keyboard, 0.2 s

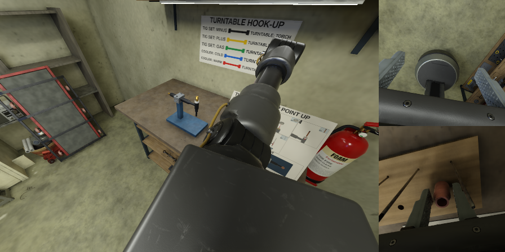R 412 548 671, 0 100 0, 81 0 -59, 34. L -562 339 74, 0 100 0, 41 0 91, 110. Base. Head -66 43. Camera 1443, 0 68 73, 100 0 0

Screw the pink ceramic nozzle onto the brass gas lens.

R> x34
